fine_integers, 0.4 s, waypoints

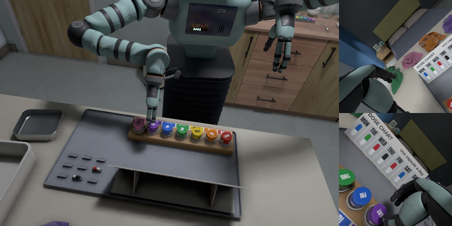R 446 -207 113, 0 0 -100, 99 -15 0, 27, tips 12 19 104, 18 59 105, 3 59 105. L 474 107 391, 0 0 -100, -100 0 0, 81, tips 13 10 103, 18 -89 104, 3 -90 105. Base. Camera 1042 -196 721, -71 5 -70, 0 100 7
44609,-20711,11309,-23797,-20465,21,2744,1228,1913,10406,1752,5907,10499,333,5927,10499,47412,10692,39069,22214,-22196,-25,8060,1271,1032,10331,1784,-8905,10426,344,-8954,10524,0,0,0

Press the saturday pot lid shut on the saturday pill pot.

44211,-23519,16505,-23803,-20483,31,7723,1275,-762,10374,1755,8417,10513,329,8661,10517,47375,10697,39072,22211,-22195,-27,8060,1270,1032,10331,1784,-8905,10426,344,-8954,10524,-4,-1,0
